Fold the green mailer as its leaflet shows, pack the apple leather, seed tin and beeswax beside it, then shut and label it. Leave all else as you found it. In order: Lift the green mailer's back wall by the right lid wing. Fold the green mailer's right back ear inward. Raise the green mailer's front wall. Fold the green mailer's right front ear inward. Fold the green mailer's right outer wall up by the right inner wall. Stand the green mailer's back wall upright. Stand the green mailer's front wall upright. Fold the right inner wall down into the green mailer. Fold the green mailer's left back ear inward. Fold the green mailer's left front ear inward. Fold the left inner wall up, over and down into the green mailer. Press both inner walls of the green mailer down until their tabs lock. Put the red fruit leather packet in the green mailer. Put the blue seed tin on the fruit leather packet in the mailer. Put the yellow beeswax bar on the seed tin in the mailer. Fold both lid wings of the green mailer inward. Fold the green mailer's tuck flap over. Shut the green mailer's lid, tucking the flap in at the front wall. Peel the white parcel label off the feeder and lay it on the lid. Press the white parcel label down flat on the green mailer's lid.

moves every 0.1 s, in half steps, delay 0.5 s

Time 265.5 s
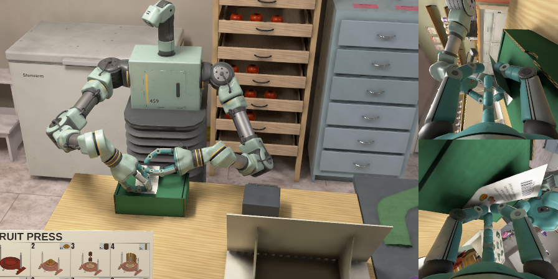C531 R457762611559579517576438522005t500492645i511506647m490506647e381736655 L458753628402515486505584554021t500521646i515492646m485492646e556781681

Rt500478507 L499490513
Rt500478507 L499490513
L499490513t500497499
Rt500478507
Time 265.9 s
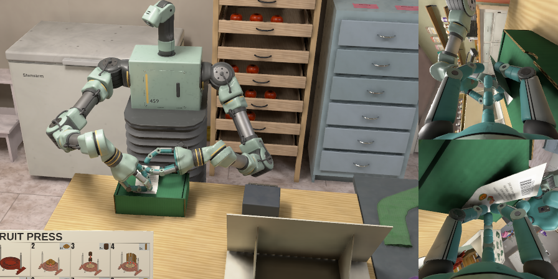C531 R457761611559579517575438522006t500490645i511506647m490506647e382736655 L458753629402515486505584554022t500522647i515492646m484491647e556781681

hold
Lt500497498
Lt500497498
Lt500497498
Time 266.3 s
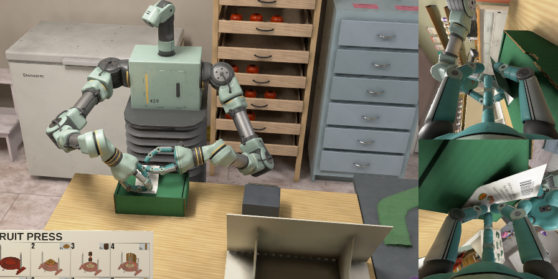C531 R457761612559579517575438522006t500490645i511506647m490506647e381736655 L458752630402515486505584553021t500521648i515492646m484491647e556781681

hold
L500496507t500497499
L501500509t500498500
L500504507t500500501
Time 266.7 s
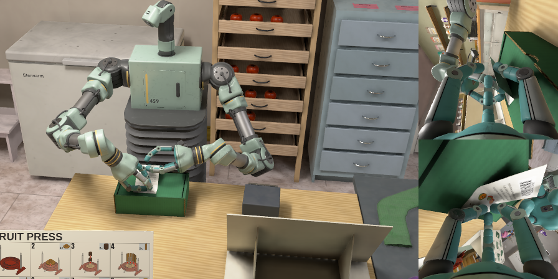C531 R457761612559579517575438522006t500490645i511506647m490506647e381736655 L458752630402515486505584553020t500520647i515492646m484491647e556781681

L500504507t500501501
L500504507
L500502507
L500500507
L500498507
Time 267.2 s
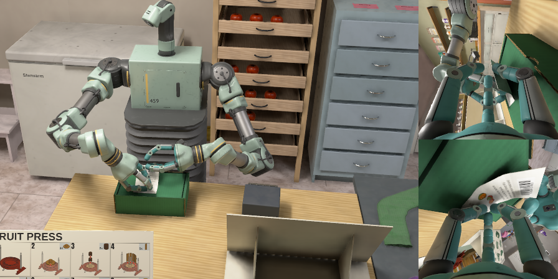C531 R457761612559579517575438522007t500489646i511506647m490506647e382736655 L458751631402514487505584554018t500517646i515492646m484491647e556781682

L500498507
L500498507
L501498509
L501498509
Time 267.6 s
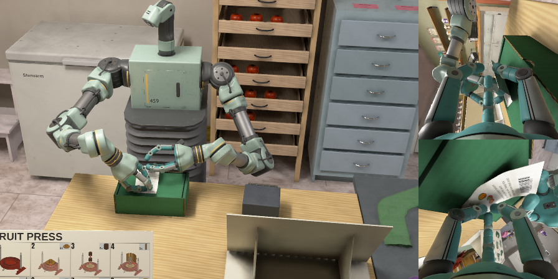C531 R457761612559579517575438522007t500489646i511506647m490506647e382736655 L458752632402515487505584554019t500517647i515492646m484491647e557781683

hold
hold
hold
hold
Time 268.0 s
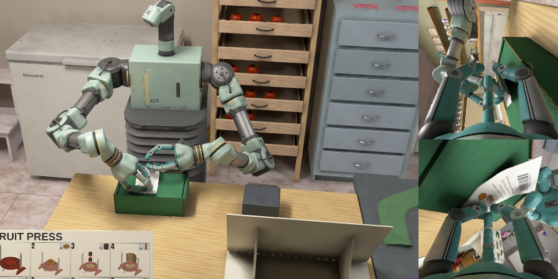C531 R457761612559579517575438522007t500489646i511506647m490506647e382736655 L458752633402515487505584554019t500517647i515492646m484491647e557782683

hold
L498500501
Rt500479507
L497500499
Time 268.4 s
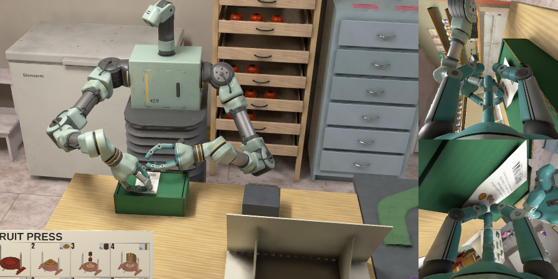C531 R457761612559579517575438522007t500489646i511506647m490506647e382736655 L458752634402515487505584554019t500517647i515492646m484491647e558782684

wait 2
L498498501
hold
L502496503
L524484515
R498510501 L550472525t500504500i504498501m497498500
R498492501 L581464526t500513500i511493501m489494500
R498476501t500475506i503502500m496502500 L599462519t500520500i518489500m483490500
R499472503500506514500t500466503i511506500m489507500 L607466511t500525500i523487500m478487500e569474536
R500480507497512528500t500468501i512507500m488507500 L604468506t500527500i525486500m476486500
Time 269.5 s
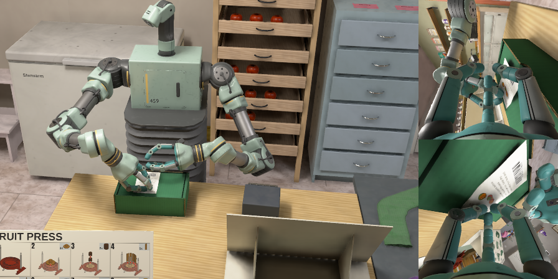C531 R457761612559579517575438522007t500489646i511506647m490506647e382736655 L458752635402515487505584554019t500517647i515492646m484491647e557782684

R500490512496518538500t500474499 L600472504499502498500t500527500i525486500m475485500
R500498512494520542500t500483499 L595474500497502495500t500527499i525485499m474485499
R500500512495520544500t500490500i502501500 L589474494492502488500t500529499i525486499m475486499
R502500511495520544500t500497500 L584476490489502483500t500521499i519489499m481489499
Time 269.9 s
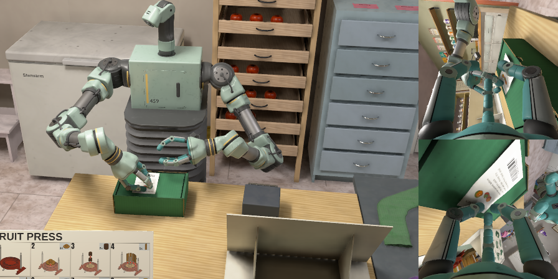C531 R457759611559579517576439522015t500480649i512507647m488506647e382735655 L471747638402515486505584554047t500532647i526485647m473485647e566779687

R503498512495520544500t500502501 L576476489486504478500t500511500
R503496512495520544500t500509501 L572476486483504473500t500503500
R503496512493520545500t500515500 L568478487482504469500
R503498512494520542500t500514499 L567478485481504467500
